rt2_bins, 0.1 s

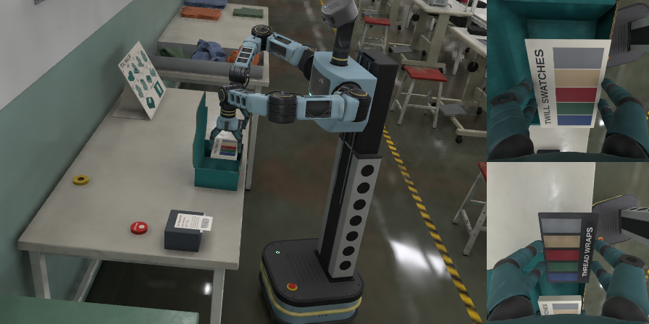R 395 -195 917, 0 0 -100, -96 27 0, 69, tips 19 -42 131, 19 44 131, -19 43 131, -19 -42 131. L 466 -7 906, 0 0 -100, -96 27 0, 94, tips 19 55 132, 19 -56 132, -19 -56 132, -19 55 132. Base. Camera 834 1702 1807, -22 -85 -48, -97 21 8

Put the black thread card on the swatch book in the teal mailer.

0 128 128 128 128 128 128 131 128 128 128 128 128 128 128 128 128 128 128 128 132 126 117 128 128 128 74 128 128 128 128 128 128 128 128 128 128 128 128 128 128 128
